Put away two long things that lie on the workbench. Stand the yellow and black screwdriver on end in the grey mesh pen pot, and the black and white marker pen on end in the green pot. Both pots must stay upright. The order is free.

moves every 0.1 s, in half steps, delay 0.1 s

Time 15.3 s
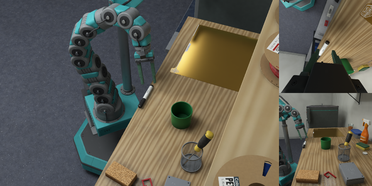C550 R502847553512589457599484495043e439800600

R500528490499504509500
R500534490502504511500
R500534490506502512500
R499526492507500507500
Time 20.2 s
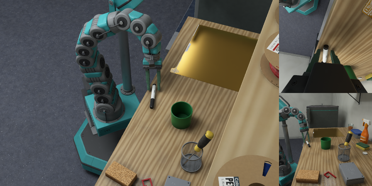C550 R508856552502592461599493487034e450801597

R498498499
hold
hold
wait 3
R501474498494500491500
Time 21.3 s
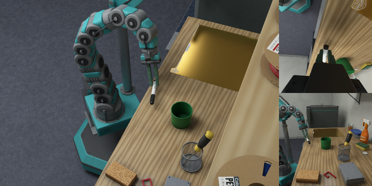C550 R509847551513589457596477483016e445800600

R522432472524542438500
R528430464531546441500
R532428454536550445500
R538430446540552447500
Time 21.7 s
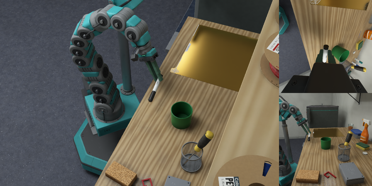C550 R515832545539584463568446450016e438798595

R541430438541554448500
R545432429543556449500
R548440421543556449500
R551450416543554449500
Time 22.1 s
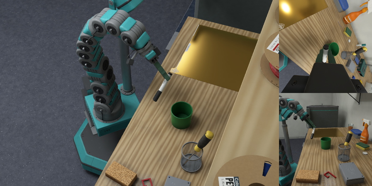C550 R524817532557576469519451415016e444797584

R550456415541552448500
R546470420534544451500
R539480434528534456500
R528488449521524466500
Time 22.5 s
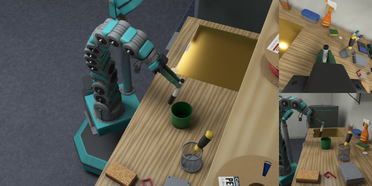C550 R535808514570563466471482406016e451799572

R520496465514514476500
R513500482508506486500
R505500493503502492500
hold
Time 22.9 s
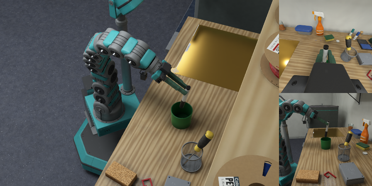C550 R540806506577553465458500409016e450801568

R497498500
hold
hold
hold
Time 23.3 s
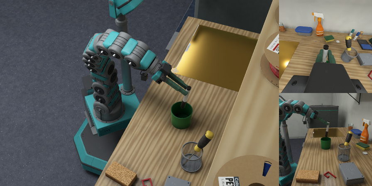C550 R540806505578552465458501409016e450801567

hold
R496498502
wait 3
R501522498502504504500
R505548493507506507500
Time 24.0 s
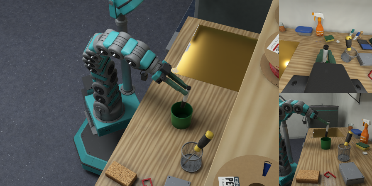C550 R540806506578552465458501409016e450801568

R509570491509508511500
R511584488510510514500
R510574490509510511500e516510492
R505556493508508510500
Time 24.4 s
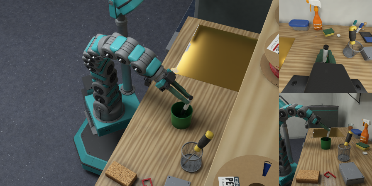C550 R542821503571560463452503412016e452803568

R502538497505504506500
R500522497502502504522
hold
hold
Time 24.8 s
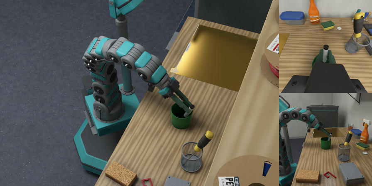C550 R544831502566566463449503414016e454804566

hold
hold
hold
hold
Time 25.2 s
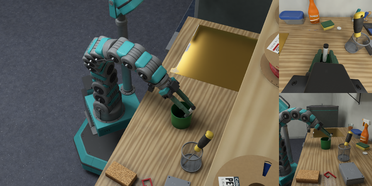C550 R544831502566566463449503414032e454804566

hold
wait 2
R488484506
R476468513
R465456519
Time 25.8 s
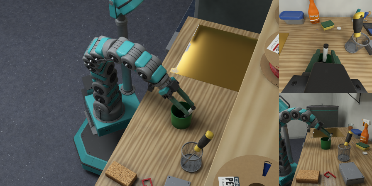C550 R543830503566566463449503414038e454804567

R456452525500500500540
R444454531500500500540
R435460537502500501540
R437468534502500501540
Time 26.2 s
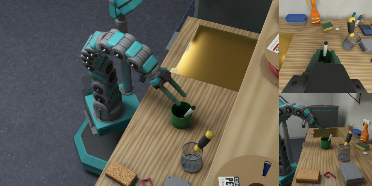C550 R534820508566566463449503414038e448801572

R446480528502500501540
R458490522502500501536
R469494517
R484496508500500500500
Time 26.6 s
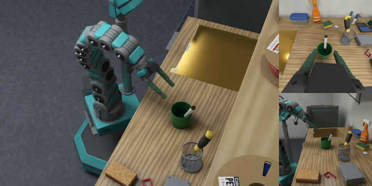C550 R522815514566566463448504414063e439800577

hold
R500500500
hold
hold
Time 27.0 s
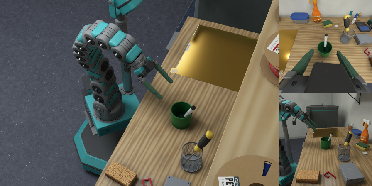C550 R520815516566566463448504414080e437800578

hold
hold
hold
hold
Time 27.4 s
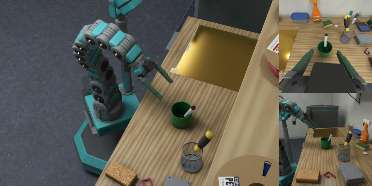C550 R520815516565566463448504414080e437800578

hold
hold
hold
hold
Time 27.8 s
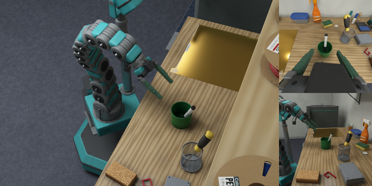C550 R520815516565566463448504414080e437800578

done
